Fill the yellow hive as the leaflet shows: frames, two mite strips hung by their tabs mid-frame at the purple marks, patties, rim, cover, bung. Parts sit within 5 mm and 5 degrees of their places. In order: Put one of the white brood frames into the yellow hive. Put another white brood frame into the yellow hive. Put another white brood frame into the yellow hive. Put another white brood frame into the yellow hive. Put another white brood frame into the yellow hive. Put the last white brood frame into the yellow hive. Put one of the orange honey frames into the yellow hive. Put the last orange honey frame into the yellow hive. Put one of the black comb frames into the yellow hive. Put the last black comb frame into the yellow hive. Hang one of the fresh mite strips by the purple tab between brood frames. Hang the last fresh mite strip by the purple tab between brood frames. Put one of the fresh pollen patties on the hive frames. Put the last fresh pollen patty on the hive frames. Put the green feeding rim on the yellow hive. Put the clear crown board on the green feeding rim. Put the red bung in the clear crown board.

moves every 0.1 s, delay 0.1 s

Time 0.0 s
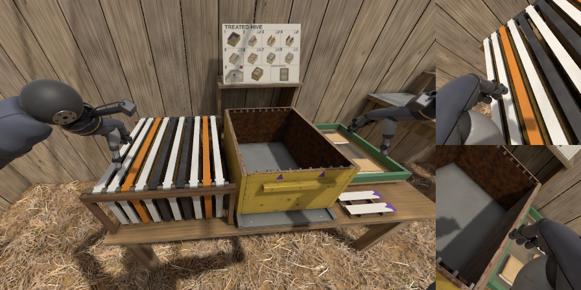C538 R611573350500600500479500598096t515488623i521606624m504606625r487607622l472604602e624577269 L425574338500600500521500402096t515512623i521394624m504394625r487393622l472396602e370558269 E488537

hold
R500498500 L500498500
R500494500e500494500 L500494500e500494500
R500488500e500488500 L500488500e500488500
R500483500e500483500 L500483500e500483500
R500478499e500479500 L500478500e500480500
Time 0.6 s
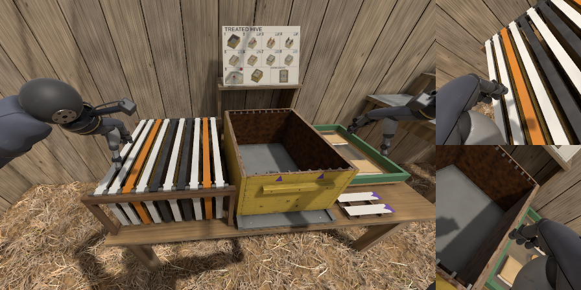C538 R611573350500600500479500598096t515488623i521606624m504606625r487607622l472604602e624578269 L425574338500600500521500402096t515512623i521394624m504394625r487393622l472396602e370558269 E488537

R500473500e501474500 L500474500e501476501
R500474500e501474500 L500474499e500476500
R500478500e500478500 L500478499e500478500
R500478500e500479500 L500478500e500478500
R500479500e500480500 L500479500e500480500
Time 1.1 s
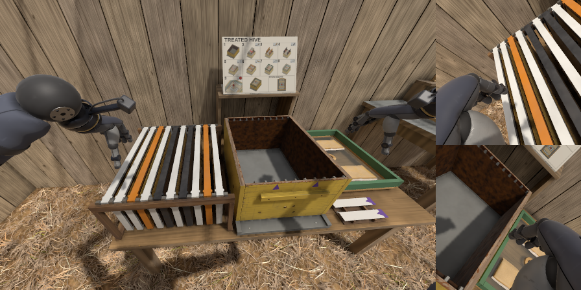C538 R611571350500600500479500598096t515488623i521606624m504606625r487607622l472604602e625577269 L425573338500600500521500402096t515512623i521394624m504394625r487393622l472396602e371558269 E488537

R500481500e500481500 L500481500e500481500
R500481500e500481500 L500481500e500481500
R500481500e500481500 L499480500e500480500
R500481500e500482500 L500481500e500481500
R500482499e500482500 L500482500e500482500
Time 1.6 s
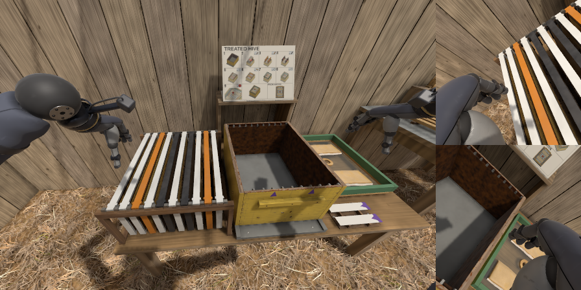C538 R611571350500600500479500598096t515488623i521606624m504606625r487607622l472604602e625576269 L425572338500600500521500402096t515512623i521394624m504394625r487393622l472396602e371558269 E488537

R500482500e500483500 L500483500e500482500
R499483500e500483500 L500483500e500483500
R500484500e500484500 L500484500e500484500
R500483500e500483500 L500483500e500484500
R500483500e500483500 L500483499e500483500
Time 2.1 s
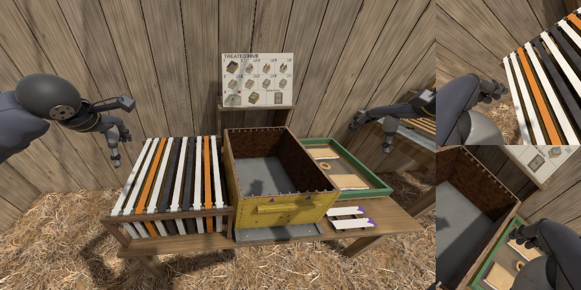C538 R611571350500600500479500598096t515488623i521606624m504606625r487607622l472604602e625576269 L425572338500600500521500402096t515512623i521394624m504394625r487393622l472396602e371557269 E488537

R500482500e500483500 L500483499e500483500
R500484499e499484500 L500484500e500484500
R500484499e499484499 L500483500e499482499
R500486500e498486499 L500485500e499482498
R500490500 L499491500e499487499
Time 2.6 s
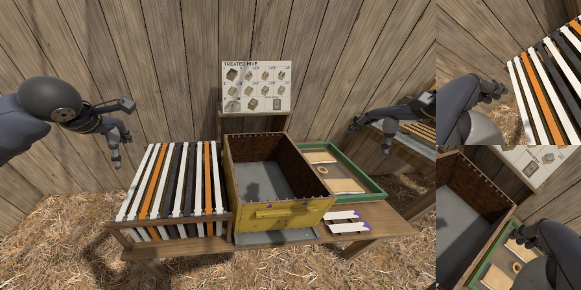C538 R611572350500600500479500598096t515488623i521606624m504606625r487607622l472604602e624578269 L425573338500600500521500402096t515512623i521394624m504394625r487393622l472396602e371558269 E488537

R499496500e500496500 Le500496499
L500499500
hold
hold
hold
B500500499
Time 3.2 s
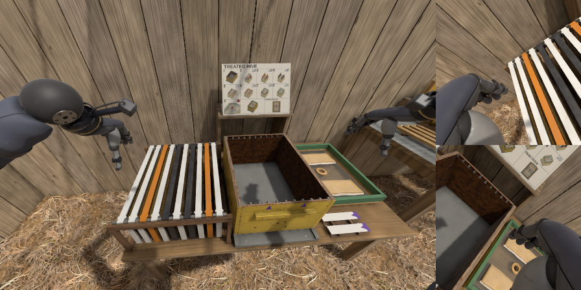C538 R611573350500600500479500598096t515488623i521606624m504606625r487607622l472604602e624577269 L425574338500600500521500402096t515512623i521394624m504394625r487393622l472396602e370557269 E488537

B500500491
B500500477
R502500499 L501500500 B500500462
R503500499 B500500449
R502500499 L502499500 B500500439
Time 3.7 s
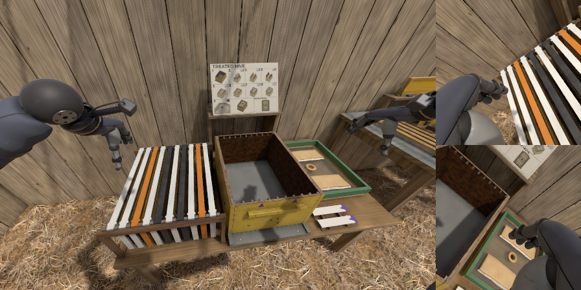C538 R612573350500600500479500598096t515488623i521606624m504606625r487607622l472604602e623577271 L425574338500600500521500402096t515512623i521394624m504394625r487393622l472396602e370558267 E488537

R501500499 B500500431
L501500500 B500500427
R501499499 L501500500 B500500426
B500500430
B500500436
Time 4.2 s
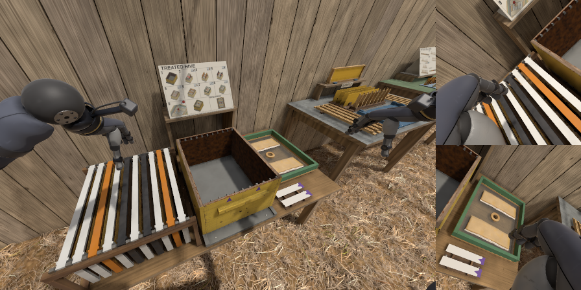C538 R612573350500600500479500598096t515488623i521606624m504606625r487607622l472604602e623578272 L425574338500600500521500402096t515512623i521394624m504394625r487393622l472396602e369558266 E488537

B500500445
R498499500 B500500456
L498500499 B500500470
R498500501 B500500485
R497500501 L497500499 B504500497
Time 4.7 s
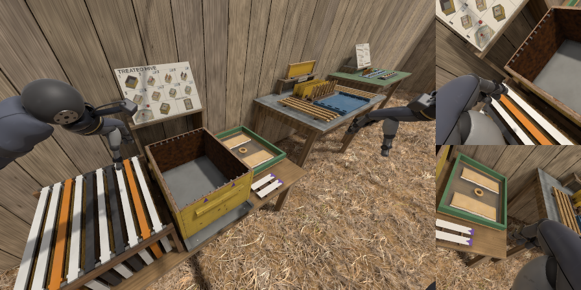C538 R612573350500600500479500598096t515488623i521606624m504606625r487607622l472604602e623578269 L425574338500600500521500402096t515512623i521394624m504394625r487393622l472396602e370557269 E488537

B514500501
B526500501
B538500500
R500502505 B548500501
B556500500
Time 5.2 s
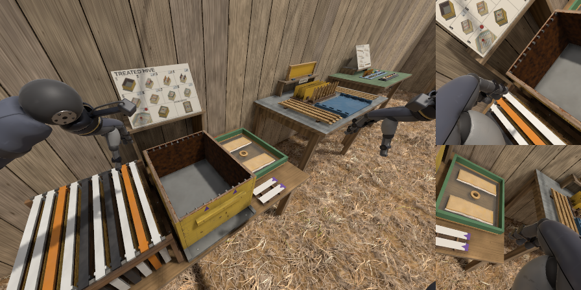C538 R611573350500600500479500598096t515488623i521606624m504606625r487607622l472604602e624578267 L425574338500600500521500402096t515512623i521394624m504394625r487393622l472396602e371558267 E488537

B561500500
B565500500
L500500501 B565500500
B563500500
B558500500
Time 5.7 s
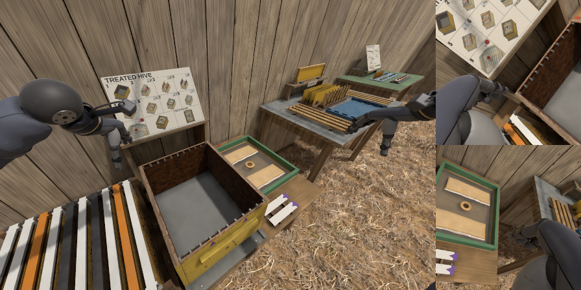C538 R611573350500600500479500598096t515488623i521606624m504606625r487607622l472604602e625577265 L425574338500600500521500402096t515512623i521394624m504394625r487393622l472396602e371558265 E488537

B551500500
B542500500
B531500500
B519500500
B507500502
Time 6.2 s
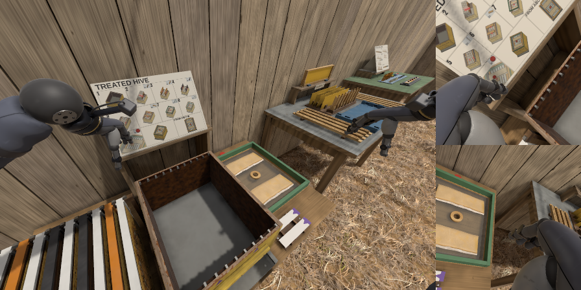C538 R611573350500600500479500598096t515488623i521606624m504606625r487607622l472604602e625577267 L425574338500600500521500402096t515512623i521394624m504394625r487393622l472396602e371557267 E488537

B500500512
B499500529
R498499500 L498500498 B500500547
B500500559
R497500503 B500500565
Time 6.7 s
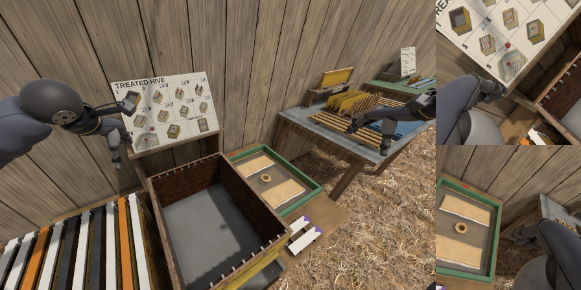C538 R611573350500600500479500598096t515488623i521606624m504606625r487607622l472604602e625577266 L425574338500600500521500402096t515512623i521394624m504394625r487393622l472396602e371558272 E488537

L499499499 B500500565
R500499498 B500500559
B499500548
R501500500 B500500533
R502500499 B500500515
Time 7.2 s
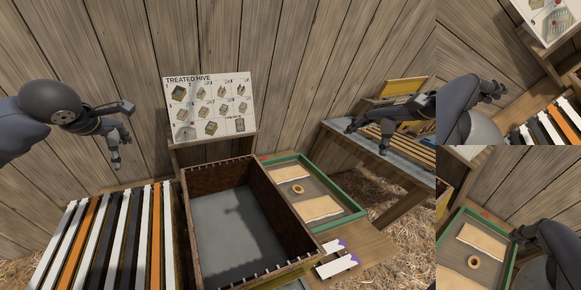C538 R611573350500600500479500598096t515488623i521606624m504606625r487607622l472604602e625577267 L425574338500600500521500402096t515512623i521394624m504394625r487393622l472396602e371558270 E488537

R503500498 L502500501
hold
hold
hold
L499500500
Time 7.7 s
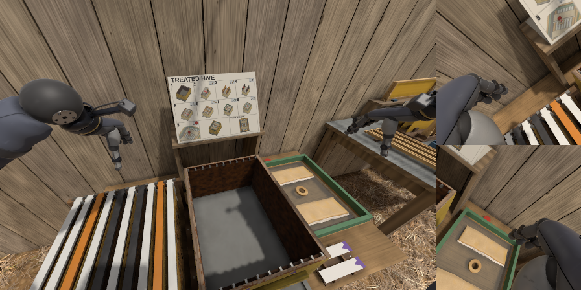C538 R611573350500600500479500598096t515488623i521606624m504606625r487607622l472604602e624577269 L425574338500600500521500402096t515512623i521394624m504394625r487393622l472396602e370558269 E488537

hold
hold
E501501
E511515
E528540
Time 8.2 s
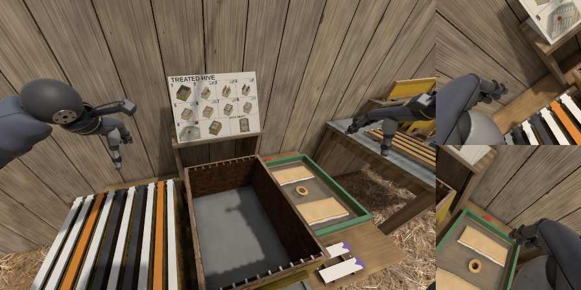C538 R612573350500600500479500598096t515488623i521606624m504606625r487607622l472604602e624577268 L425574338500600500520500402096t515512623i521394624m504394625r487393622l472396602e370557269 E488538

E544562
E547566
E535548
hold
hold
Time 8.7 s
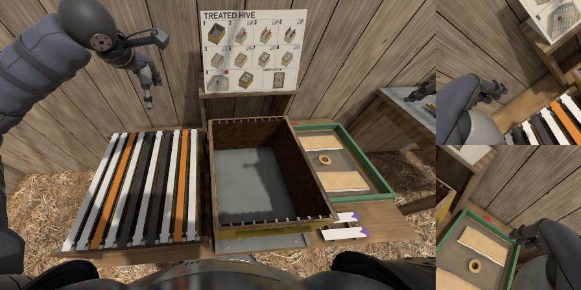C554 R633567328500600500498500600096t515488623i521606624m504606625r487607622l472604602e630572246 L447568352500600500502500400096t515512623i521394624m504394625r487393622l472396602e381552295 E499553

hold
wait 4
Li499500500m500505500r500501500
Li497500500m500529496r500518501l500505503
Li496500500m501553477r501548490l503533506
Li496500500m502551460r502561461l507560489
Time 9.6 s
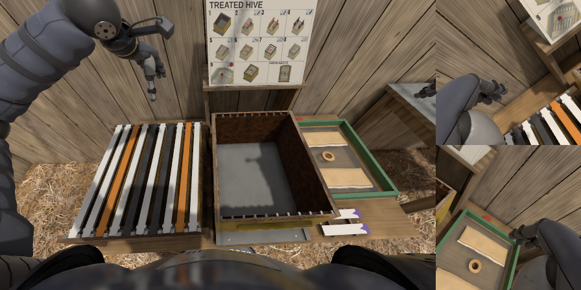C555 R634567327500600500500500600096t515488623i521606624m504606625r487607622l472604602e630571244 L449568353500600500500500400096t515512623i520394624m504405625r488399622l472397603e382551297 E500554

Li497500500m502528457r502541450l507555459
Lm501509473r501515460l502526455
Lm500501490r501502483l501504474
Lm500501497l500499491
Lr500500498l501500496
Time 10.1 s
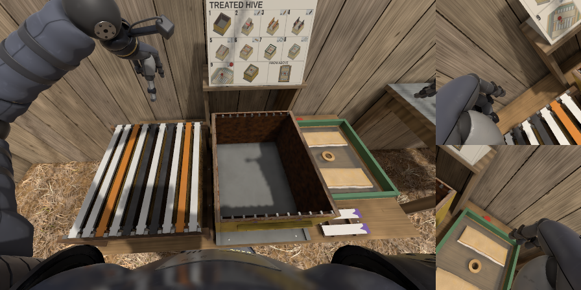C555 R634567327500600500500500600096t515488623i521606624m504606625r487607622l472604602e630571244 L449568353500600500500500400071t515512623i515396624m506456575r490460569l478461564e382551297 E500554

Ri499500500m500495500r500499500
Ri497500500m500471496r500482501l500495503
Ri496500500m501447477r501452490l503467506
Ri495500500m502449460r502439461l507440489
Rm502472457r502459450l507445459
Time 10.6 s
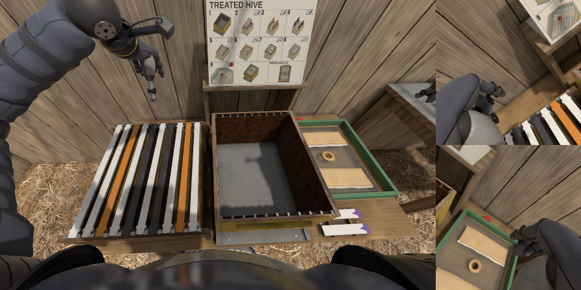C555 R634567327500600500500500600086t515488623i518605624m504572618r488582621l473592608e630571244 L449568353500600500500500400071t515512623i515396624m506457574r490460567l479461560e382551297 E500554

Rm501491473r501485464l502474455
Rm500499490r501498483l501496475
Rm500499497l500501491
Rr500501496l500500496
Rr500500498l500501497
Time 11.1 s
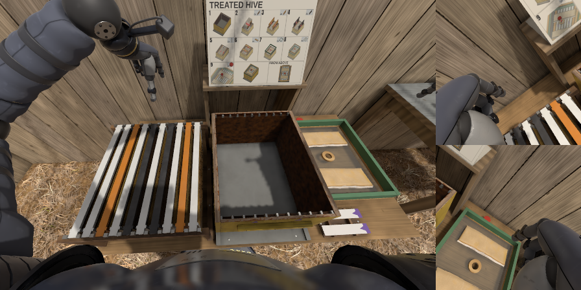C555 R634567327500600500500500600072t515488623i515605624m506544575r490540569l479538563e630571244 L449568353500600500500500400071t515512623i515396624m506457574r490460567l479461560e382551297 E500554

Rr500500498
Rr500500499
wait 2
R494502500500498500500t500506502i500488502 L501502498500502500500t500494501i500507501
R485505501500496500500t500512502i500483502 L502505496500504500500t500488501i500512501
R472510503501492499500t500511501i500485501 L503509492501507501500t500487501i500511500
